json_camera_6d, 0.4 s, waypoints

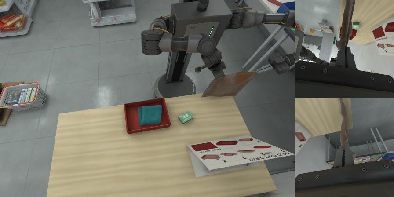R 419 -131 823, 57 32 76, -15 -87 47, 3. L 669 -162 842, -83 37 42, 15 87 -48, 3. Base. Camera 995, -2 -45 -89
{"right": {"position": [0.419, -0.131, 0.823], "rotation": [-0.809, 0.383, 0.446, -0.149, -0.867, 0.475], "gripper": 0.003}, "left": {"position": [0.669, -0.162, 0.842], "rotation": [0.537, 0.332, 0.775, 0.152, 0.867, -0.476], "gripper": 0.003}, "base": [0.000, 0.000, 0.000]}

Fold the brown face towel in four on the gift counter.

{"right": {"position": [0.413, -0.154, 0.835], "rotation": [-0.823, 0.366, 0.435, -0.149, -0.877, 0.457], "gripper": 0.003}, "left": {"position": [0.668, -0.186, 0.854], "rotation": [0.522, 0.326, 0.788, 0.152, 0.873, -0.463], "gripper": 0.004}, "base": [0.000, 0.000, 0.000]}
